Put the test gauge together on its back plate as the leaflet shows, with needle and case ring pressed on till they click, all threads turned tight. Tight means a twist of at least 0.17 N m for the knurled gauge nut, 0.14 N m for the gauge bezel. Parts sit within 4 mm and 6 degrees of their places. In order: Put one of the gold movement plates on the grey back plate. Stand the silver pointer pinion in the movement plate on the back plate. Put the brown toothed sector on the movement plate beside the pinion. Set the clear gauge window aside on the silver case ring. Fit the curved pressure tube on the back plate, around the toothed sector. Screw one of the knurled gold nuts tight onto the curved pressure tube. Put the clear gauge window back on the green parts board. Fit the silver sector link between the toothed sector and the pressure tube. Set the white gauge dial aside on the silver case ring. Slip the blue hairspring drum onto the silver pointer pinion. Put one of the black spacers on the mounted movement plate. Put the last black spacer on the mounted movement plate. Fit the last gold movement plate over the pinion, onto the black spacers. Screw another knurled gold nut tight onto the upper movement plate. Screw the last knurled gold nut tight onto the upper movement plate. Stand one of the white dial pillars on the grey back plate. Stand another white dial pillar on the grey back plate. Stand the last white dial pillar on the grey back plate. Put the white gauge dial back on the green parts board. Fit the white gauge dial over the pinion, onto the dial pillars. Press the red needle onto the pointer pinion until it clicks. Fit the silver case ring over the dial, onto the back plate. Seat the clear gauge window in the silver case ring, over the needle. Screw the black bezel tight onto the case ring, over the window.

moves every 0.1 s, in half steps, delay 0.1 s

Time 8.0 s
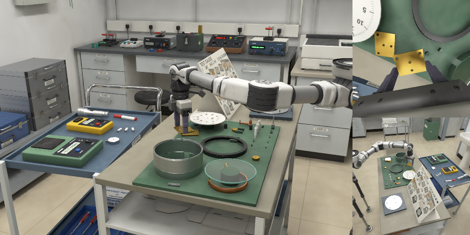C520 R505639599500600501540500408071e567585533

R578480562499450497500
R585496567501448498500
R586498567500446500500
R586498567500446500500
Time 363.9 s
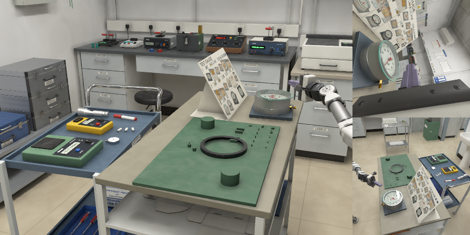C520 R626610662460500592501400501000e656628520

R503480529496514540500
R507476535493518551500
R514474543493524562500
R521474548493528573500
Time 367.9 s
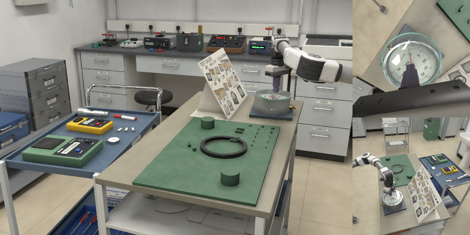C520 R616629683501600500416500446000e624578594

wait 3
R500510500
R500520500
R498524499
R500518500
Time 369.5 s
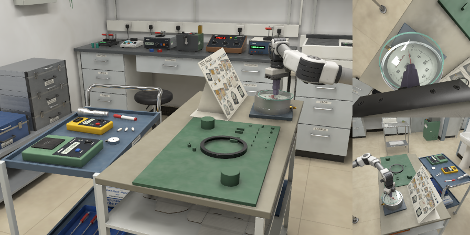C520 R616632683501600500416500446000e624579594

R519496456
R522500449
R523502447498500499500
R520504452
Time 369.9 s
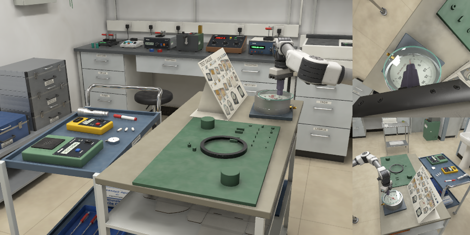C520 R620630675500600500416500446000e623578585

R514510467
R508516482
R501512498
R496508509
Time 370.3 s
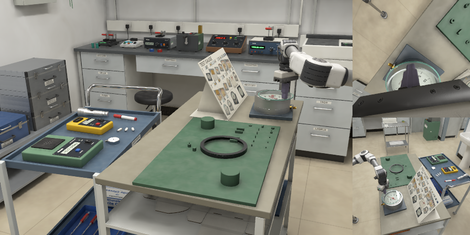C520 R623632668501600500416500446000e623579578

R493508517
R492508518
R491508520
R491508520
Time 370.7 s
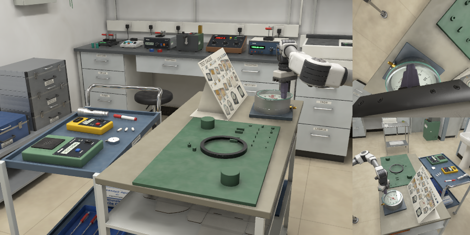C520 R622632670501600499416500446000e623579580

R490508518
R491508516
R494508513
hold
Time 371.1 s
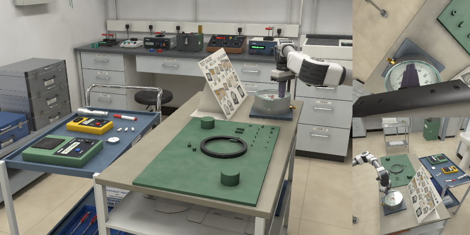C520 R620633673501600499416500446000e623579584

R499502502
hold
hold
R491482492500496500525
R478464480500492500500
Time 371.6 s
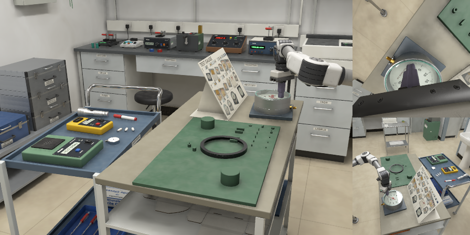C520 R620633674501600499416500446000e623579585

R455470457500484500500
R436492436500478500500
R424508424500472500500
R422512423500472500500
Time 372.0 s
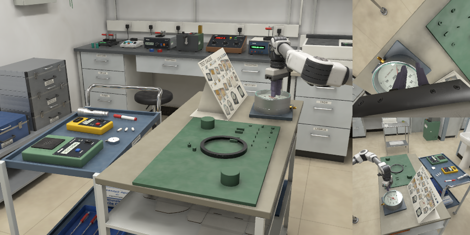C520 R612628666501600499422500438023e623577577

R423512426500472500500
R421512425500474500500
R422512423500474500500
R422512423499472502500
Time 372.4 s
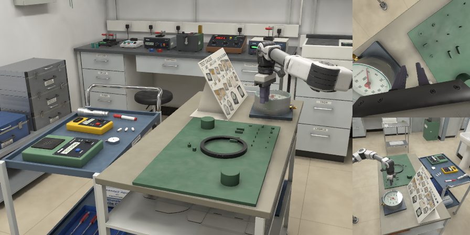C520 R596630650501600500436501424025e625579565

R424510424499472502500
R423510426500472500500
R423512426500472500500
R423514426500472500500
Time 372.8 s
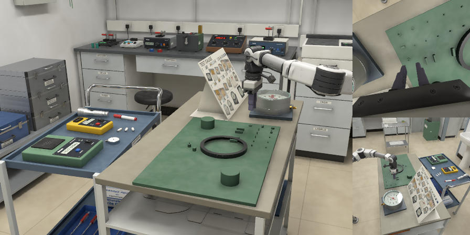C520 R580633634501600500452500412025e626580557

R422512423499474502500
R422510423499474502500
R423510426500472500500
R423514426500472500500
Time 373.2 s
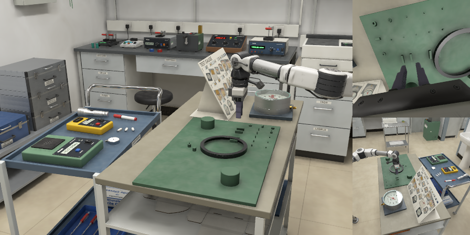C520 R562635616501600500472500404025e627582555

R426526429499474502500
R434538435499476502500
R457548458499484502500
R478552480
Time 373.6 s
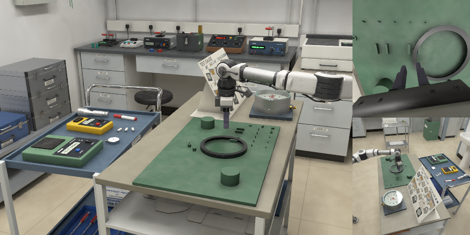C520 R547641602501600500490500400025e626585557

R493536497
R498514499500500500500
hold
hold
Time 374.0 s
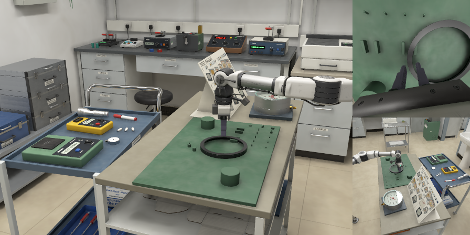C520 R546647600501600500492500400025e625589558

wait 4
R498508504497500501500
R499518506
R500524504
R500522500
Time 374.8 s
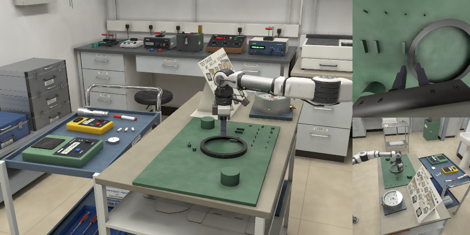C520 R546649601500600499492499400025e625590559

hold
R500504500
hold
R500500500500502500475
hold
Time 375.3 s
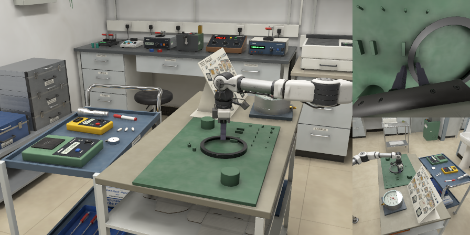C520 R546652601500600499492499400025e625591558

R500500500500500500500
hold
hold
hold
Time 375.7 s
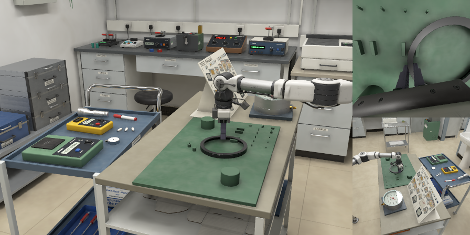C520 R546652601500600499491499400012e625591558

R500490500
R500470500
R500450500
R501440498
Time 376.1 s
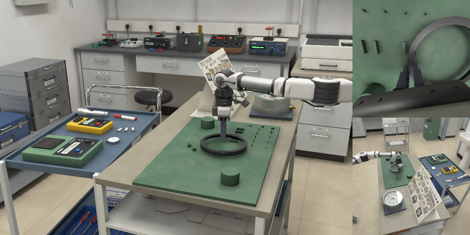C520 R546648601500600499491499400012e625590558

R503430503
R508420512
R521424533500498500500
R538446558
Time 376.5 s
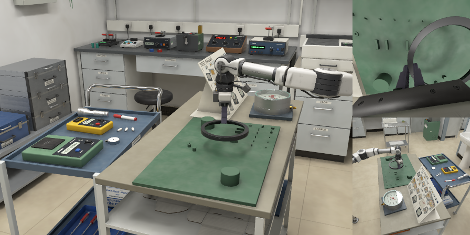C520 R547633603500600499491499400012e625583559

R549470580498496499500
R555486591498496499500
R558494594500494500500
R558496592
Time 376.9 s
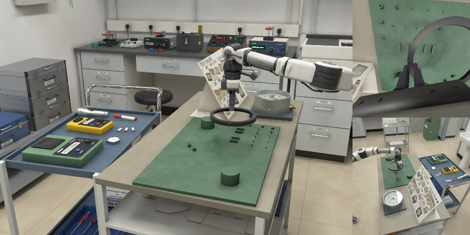C520 R557627620500600498494498400012e625578562

R558496592501496498500
R559496595501496498500
R559498595500494500500
R558496592500494500500
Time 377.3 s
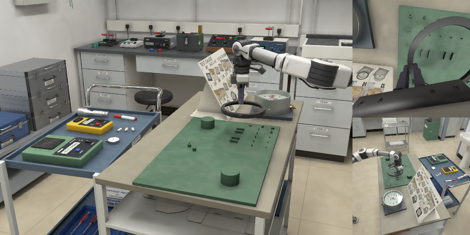C520 R569627639501600499498499400012e624577568

R558496592500494500500
R558496594500496500500
R558496594500496500500
R558496592500496500500
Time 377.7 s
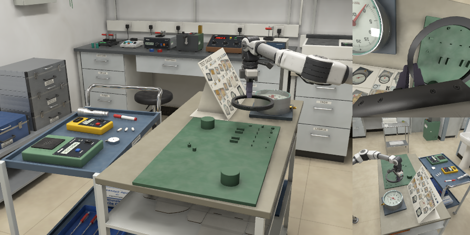C520 R581626659500600499502499400012e624576578

R558498592500496500500
R558498594500494500500
R558496594
R558496592500496500500
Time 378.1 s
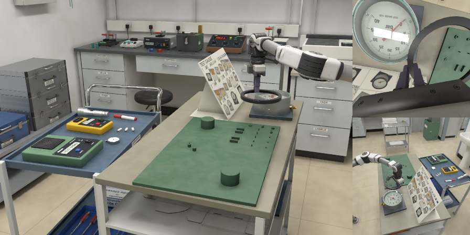C520 R592625676500600499505499400012e624575593

R558496592500494500500
R558496592502494501500
R554498588502496501500
R549500578500496500500
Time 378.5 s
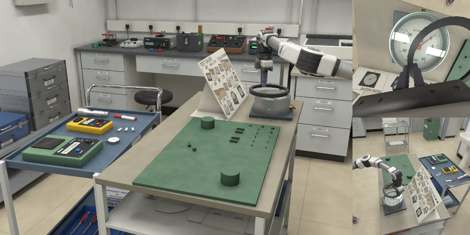C520 R604625695500600499509499400012e628575609

R538510560
R522524535
R509526515
R502514505
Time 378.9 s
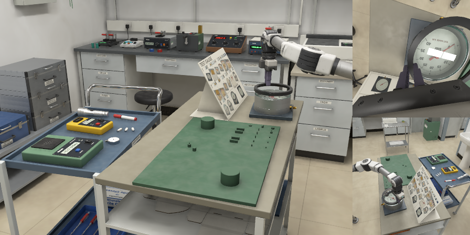C520 R611628708500600499511499401012e632576621

R502502501
hold
hold
hold
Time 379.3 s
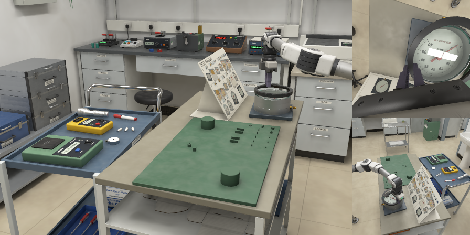C520 R612629708500600499511499401012e632577621

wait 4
R498502499
R497506501
R497508501500498500500
R500506500
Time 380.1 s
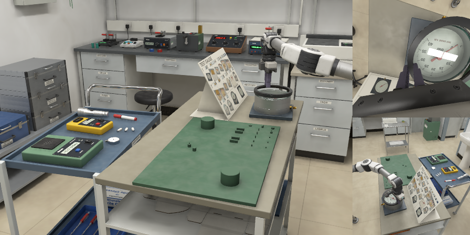C520 R611630708500600499511499401012e632578621

R498506499
R498508499
R500510500
R502510501
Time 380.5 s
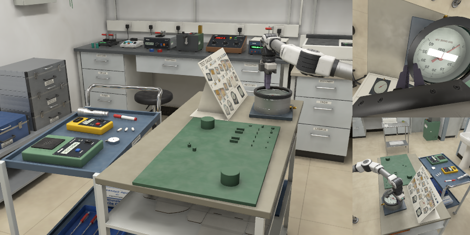C520 R611631708500600499512499401012e632578621

R500510500
R500508500
hold
hold
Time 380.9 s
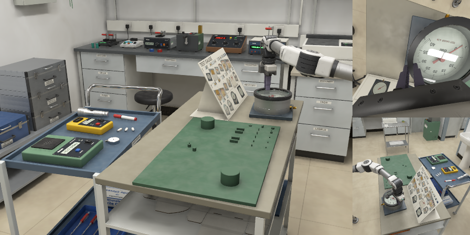C520 R611633708500600499512499401012e632579621

R500502500500500500510
R500502500500500500508
hold
hold
R500500500
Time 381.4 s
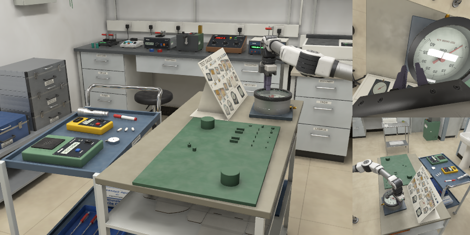C520 R611633708500600499512499401020e631579621

R500488500
R500476500500500500480
R500480504
R499492508
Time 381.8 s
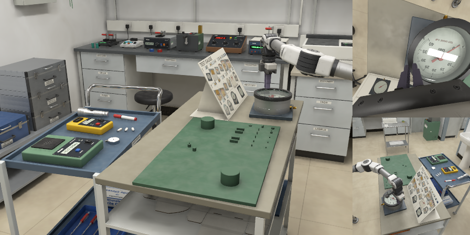C520 R611630708500600499512499401000e632578621

R500504511
R499506508
R499504506
hold
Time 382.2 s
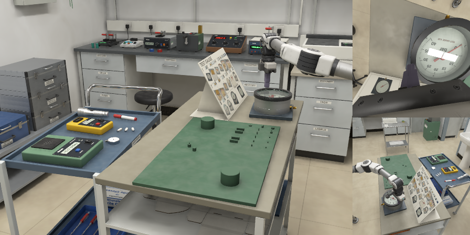C520 R611630710500600499512499401000e633578623

hold
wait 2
R500504500
R500506500
R500506500
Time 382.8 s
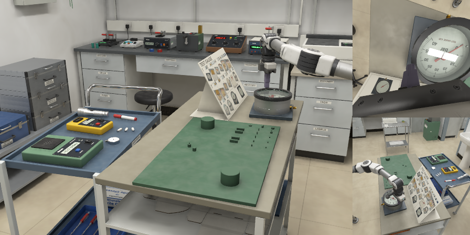C520 R611631710500600499512499401000e633578624

hold
hold
R518504499
R538504499
R556504491
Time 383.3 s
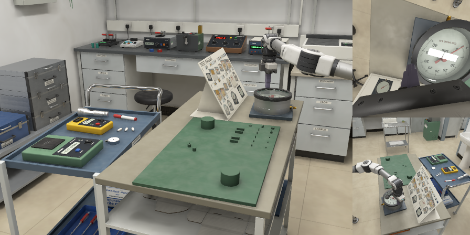C520 R614631711500600499512499401000e633579623

R562504483
R560504471
R558504462
R551504452
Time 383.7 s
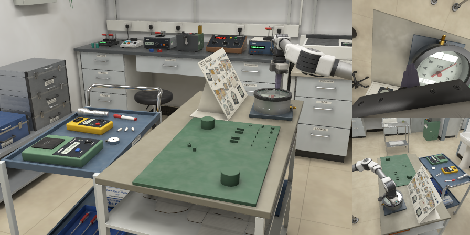C520 R626631707500600500512500401000e631577618

R545504445
R534504441
R526504435
R514504432
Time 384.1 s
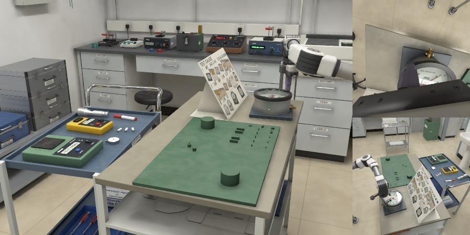C520 R635631696500600500512500401000e627575607

R504504430
R490504433
R481504433
R468504438499500502500
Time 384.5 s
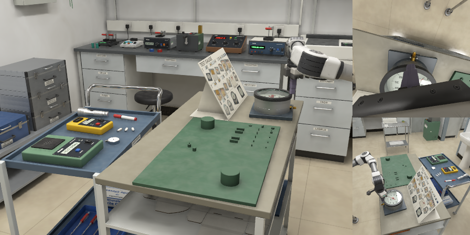C520 R635631682500600500512500401000e625574594

R460504441
R451504451
R444504459498500499500
R436504471
